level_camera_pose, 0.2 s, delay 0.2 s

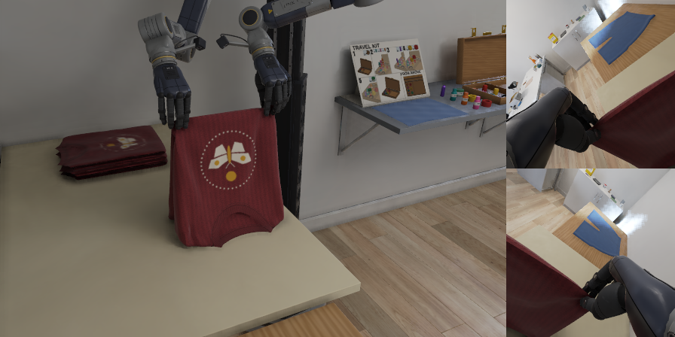R -171 393 1028, 2 100 -4, 42 -4 -91, 2, tips 16 33 125, 21 50 126, 4 50 125, -13 47 122, -28 49 109. L 40 393 1122, 2 100 -3, -42 4 91, 3, tips 15 -32 125, 21 -50 125, 2 -49 126, -13 -47 122, -28 -49 109. Base. Camera 1505, 0 45 89, 100 0 0
R457598507502600496542496409002t500500500i500500500m500500500r500500500l500500500 L510598531502600497458504591003t500500500i500500500m500500500r500500500l500500500 B500500500

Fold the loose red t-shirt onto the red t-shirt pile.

R457591507502600496542496409000t504535484i498481491m501491496 L510591531502600496458504591000t504465485i498519491m503510495
